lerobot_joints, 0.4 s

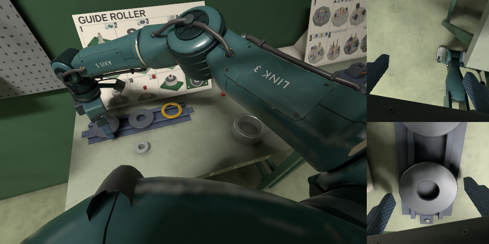R joints 94 -17 -118 49 -67 71 -44, 499 120 32, 0 1 -100, -97 -26 0, 102. L joints 104 91 -96 133 -85 96 -138, 299 353 146, 0 0 -100, 0 -100 0, 110. Torso joints 393. Base. Head -17 52. Camera 101 -22 464, 59 -18 -78, -29 -96 0
{"right_j1.pos": 93.8, "right_j2.pos": -16.6, "right_j3.pos": -117.7, "right_j4.pos": 48.6, "right_j5.pos": -67.0, "right_j6.pos": 70.9, "right_j7.pos": -44.5, "right_grip.pos": 93, "left_j1.pos": 104.5, "left_j2.pos": 90.7, "left_j3.pos": -96.4, "left_j4.pos": 132.8, "left_j5.pos": -84.5, "left_j6.pos": 96.1, "left_j7.pos": -137.5, "left_grip.pos": 100, "t1.pos": 393.1, "forward.pos": 0.0, "left.pos": 0.0, "turn_left.pos": 0.0, "pan.pos": -17.1, "tilt.pos": 51.6}

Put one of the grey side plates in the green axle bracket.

{"right_j1.pos": 92.9, "right_j2.pos": -17.0, "right_j3.pos": -118.1, "right_j4.pos": 48.0, "right_j5.pos": -67.3, "right_j6.pos": 70.5, "right_j7.pos": -44.6, "right_grip.pos": 75, "left_j1.pos": 104.5, "left_j2.pos": 90.7, "left_j3.pos": -96.4, "left_j4.pos": 132.8, "left_j5.pos": -84.5, "left_j6.pos": 96.0, "left_j7.pos": -137.6, "left_grip.pos": 100, "t1.pos": 393.1, "forward.pos": -0.1, "left.pos": -0.2, "turn_left.pos": 0.0, "pan.pos": -17.1, "tilt.pos": 51.6}
